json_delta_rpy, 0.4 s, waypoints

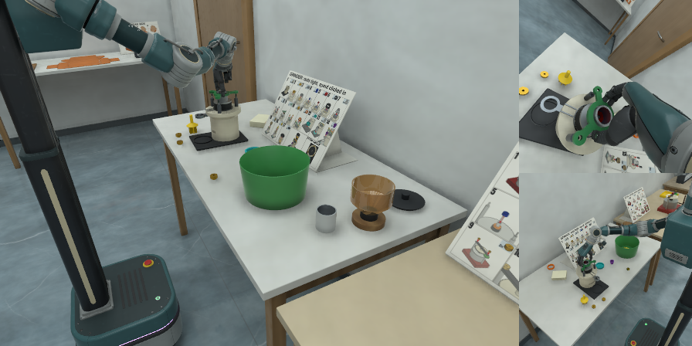R 564 159 953, 3 -1 -100, 16 99 -1, 61, tips 16 8 124, 23 84 126, 6 83 125, -10 43 56, -22 42 50. Base. Camera 110 -1186 1333, 36 80 -48, 90 -43 -4

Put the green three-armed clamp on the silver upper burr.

{"arm": {"position": {"x": 0.6, "y": 0.6, "z": -4.3}, "grip": 0.48, "thumb": {"thumb_x": -1.0, "thumb_y": 23.0, "thumb_z": -2.0}, "index": {"index_x": -0.8, "index_y": -7.1, "index_z": -0.2}, "middle": {"middle_x": 0.0, "middle_y": -15.8, "middle_z": -3.1}, "ring": {"ring_x": -0.2, "ring_y": -0.6, "ring_z": -0.1}, "little": {"little_x": 0.5, "little_y": -0.4, "little_z": 0.3}}, "base": {"forward": -0.2, "left": -0.1, "turn_left": 0.0}}
